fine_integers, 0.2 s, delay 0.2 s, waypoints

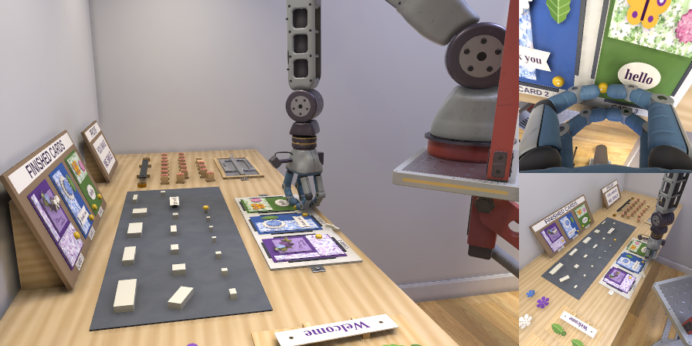R 591 64 -1, -1 0 -100, 84 -54 0, 8, tips 18 -14 131, 18 10 130, -18 6 130, -18 -6 130. Base. Camera 142 1018 351, 50 -83 -24, -86 -52 0
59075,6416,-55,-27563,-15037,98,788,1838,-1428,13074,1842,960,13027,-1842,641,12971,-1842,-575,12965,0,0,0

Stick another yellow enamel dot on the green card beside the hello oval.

59079,6384,-248,-27518,-15136,103,1153,1839,-1679,13056,1842,1147,13017,-1842,749,12976,-1842,-681,12970,-36,-3,-8
